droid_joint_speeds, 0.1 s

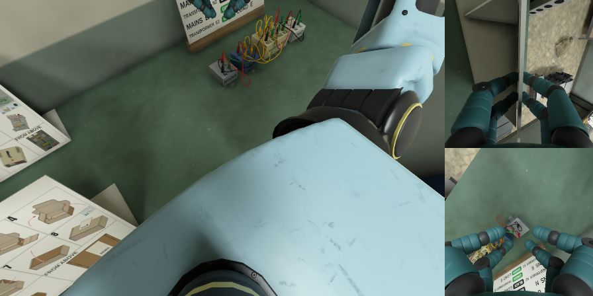R joints -40 119 53 98 113 -95 -17, 459 -333 330, 0 0 -100, 68 74 0, 33, tips 19 -24 109, 19 24 109, -19 17 131, -19 -17 131. L joints 127 66 -135 95 114 -107 22, 364 395 226, -51 0 -86, -86 0 51, 0, tips 19 8 130, 19 -6 130, -19 -7 131, -19 7 131. Torso joints 770. Base. Head -40 68. Camera 97 -37 595, 29 -25 -93, -64 -76 0

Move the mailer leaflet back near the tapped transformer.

[0.00, 0.00, 0.00, 0.00, 0.00, 0.00, 0.00, 0.71, 0.000, 0.000, 0.000, 0.000, 0.000, 0.000, 0.000, 0.000, 0.000, 0.000, 0.000, 0.000, -0.01, -0.01, 0.00, -0.04, -0.01, -0.01, -0.04, 1.00, 0.000, 0.007, 0.011, 0.000, 0.000, 0.000, 0.000, 0.000, 0.000, 0.000, 0.002, 0.014, 0.000, 0.000, 0.000, 0.00, 0.00, 0.00]
